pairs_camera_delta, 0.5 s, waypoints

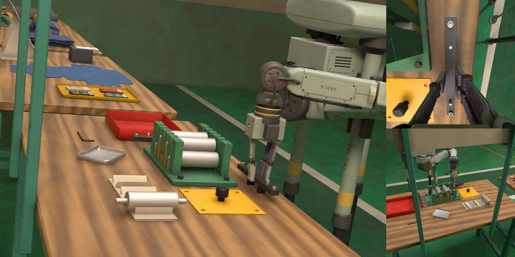R 160 113 1597, -13 97 21, 94 5 33, 20. Base. Camera 474, 13 -97 -22

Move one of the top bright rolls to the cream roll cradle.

grip=+14 | base forward=+0 left=+0 turn_left=+0.0
